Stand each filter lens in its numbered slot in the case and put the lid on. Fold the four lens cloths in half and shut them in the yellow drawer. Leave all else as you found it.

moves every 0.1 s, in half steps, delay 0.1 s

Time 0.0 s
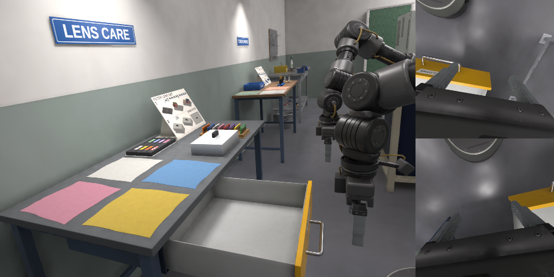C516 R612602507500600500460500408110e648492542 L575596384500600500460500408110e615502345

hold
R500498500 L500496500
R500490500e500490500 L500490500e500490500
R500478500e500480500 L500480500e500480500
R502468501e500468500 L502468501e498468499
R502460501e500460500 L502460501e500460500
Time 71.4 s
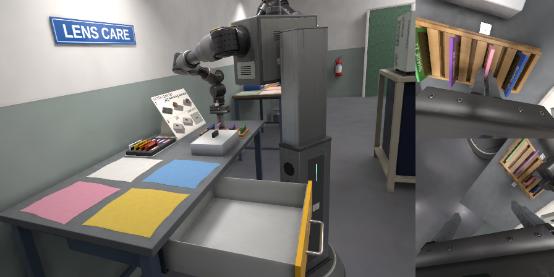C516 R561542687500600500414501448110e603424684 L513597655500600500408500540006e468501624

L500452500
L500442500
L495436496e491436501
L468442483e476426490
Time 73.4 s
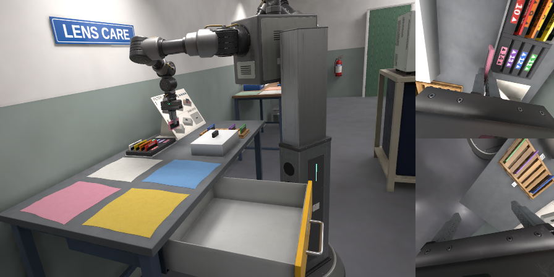C516 R561542687500600500414501448110e603424684 L444579622500600500408500540006e429481572

L410526515
L444546512
L474558505
L496556500
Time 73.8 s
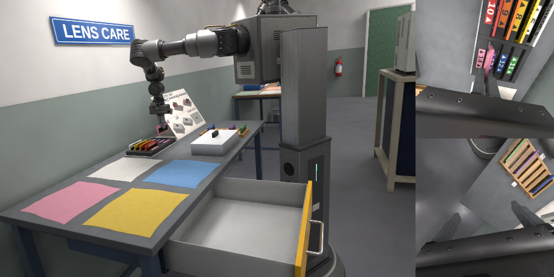C516 R561542687500600500414501448110e603424684 L429586624500600499408500540006e429484572

L502542501
L502522501
hold
L500500500
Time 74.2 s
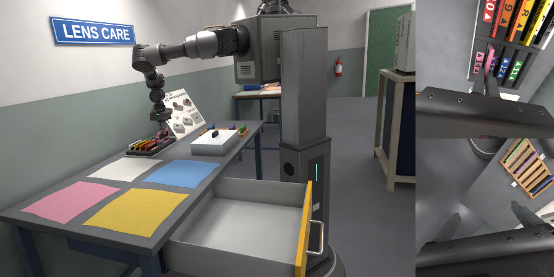C516 R561542687500600500414501448110e603424684 L429593624500600500408500540006e430489573

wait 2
L500500500
L500504500
L502508501e501498507
L502510501
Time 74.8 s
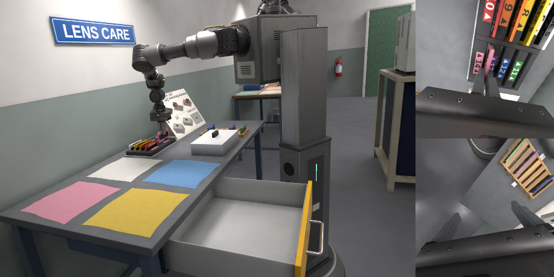C516 R561542687500600500414501448110e603424684 L429594624500600500408500540006e430490573

L502510501
L501512498
L501514498
L500512500
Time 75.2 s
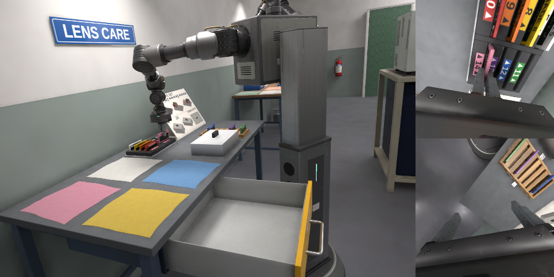C516 R561542687500600500414501448110e603424683 L429596624500600500408500540006e430490575

L502512501
L502512501
L500512500
L500510500
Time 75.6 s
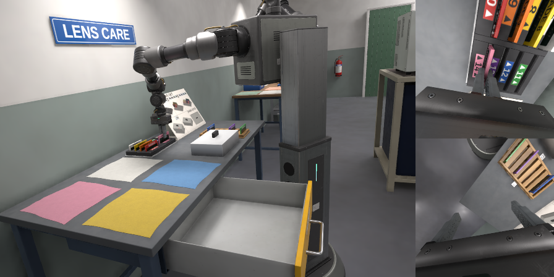C516 R561542687500600500414501448110e603424683 L429599624500600500408500540006e431492575

L500510500
L500512500
L500512500
L501510498503500499500
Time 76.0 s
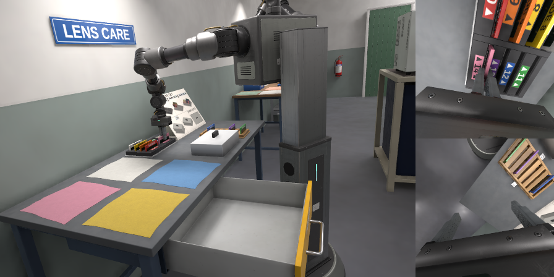C516 R561542687500600500414501448110e603424683 L429601624500600500408500540006e431494576

L500508500
L501506498
L500500500
hold
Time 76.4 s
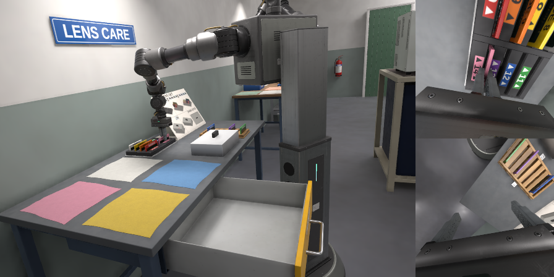C516 R562542687500600500414500448110e603424683 L429602624500600500408500540006e431495576

hold
hold
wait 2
L501500498500500500517
hold
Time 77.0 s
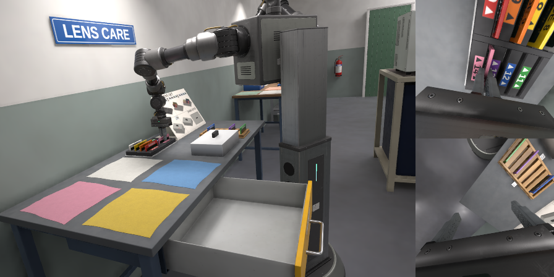C516 R561542687500600500414501448110e603424683 L429602624500600501408500540006e431495575

hold
hold
hold
hold
L500486500
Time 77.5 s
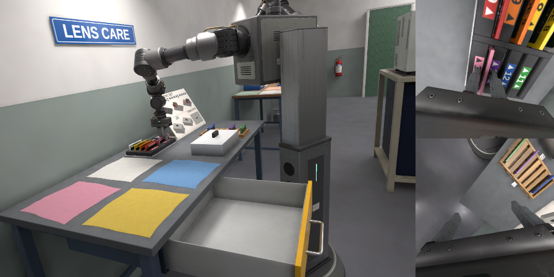C516 R561542687500600500414501448110e603424683 L429602624500600501408500540023e431495575

L500470500
L499450502
L504438500
L523428496
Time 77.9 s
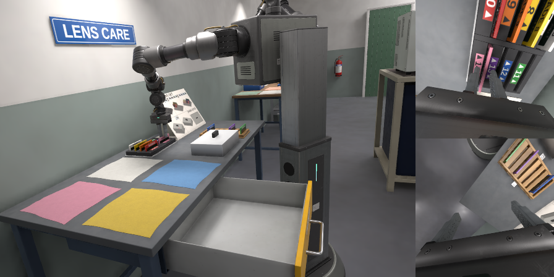C516 R561542687501600500414501448110e603424683 L429595624500600501408500540023e430492574

L544430492
L570454487
L588482486498500499500e500486506
L599498495
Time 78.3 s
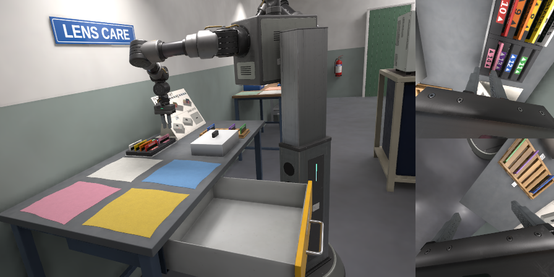C516 R561542687500600500414501448110e603424683 L439584622500600501408499540023e429485570

L603500507
L600500519
L599500527
L597500533
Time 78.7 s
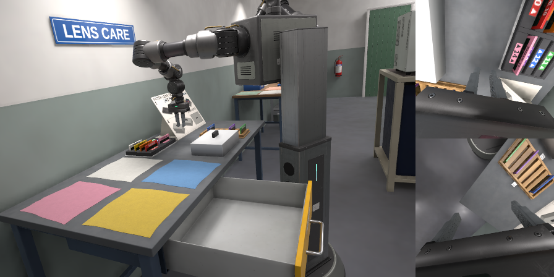C516 R561542687501600500414501448110e603424683 L459584624500600500408500540023e431485576

L598500535e537504584
L596502534
L598500535
L597500533
